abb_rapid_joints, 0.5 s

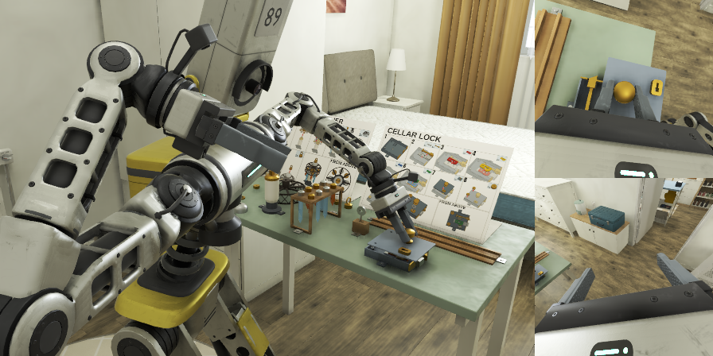R joints 45 87 42 140 -70 101 34, 252 -294 492, 90 13 -42, 24 -95 22, 110. L joints 43 96 -66 121 -105 31 10, 407 364 96, 56 -23 -80, -39 -92 0, 33. Torso joints 358. Base. Camera 409 -784 652, -31 89 -34, 95 33 0
T_ROB_R: MoveAbsJ [45.4,86.7,41.9,139.6,-69.9,100.6,33.7], vmax, fine, tool0;
T_ROB_R: g_MoveTo 110.0;
T_ROB_L: MoveAbsJ [42.6,95.7,-66.4,121.3,-105.5,30.9,9.7], vmax, fine, tool0;
T_ROB_L: g_MoveTo 33.3;
Set_torso [357.5];
Set_base [0.0,0.0,0.0];

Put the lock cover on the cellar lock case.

T_ROB_R: MoveAbsJ [45.4,86.6,41.9,139.6,-69.9,100.8,33.7], vmax, fine, tool0;
T_ROB_L: MoveAbsJ [41.9,96.6,-67.2,121.9,-106.1,29.3,10.0], vmax, fine, tool0;
T_ROB_L: g_MoveTo 23.2;
